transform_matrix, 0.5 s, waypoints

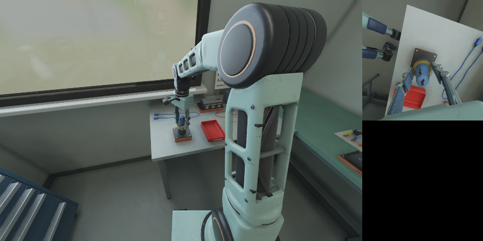R 488 132 974, -1 0 -100, 71 71 0, 58. Camera 3 135 1438, 74 0 -68, 0 -100 0
matrix: -0.706 0.708 -0.005 0.488 0.708 0.706 0.001 0.132 0.004 -0.003 -1.000 0.974; gripper: 0.058

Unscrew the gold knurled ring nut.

matrix: -0.962 -0.274 0.002 0.490 -0.274 0.962 0.007 0.133 -0.004 0.006 -1.000 0.975; gripper: 0.044
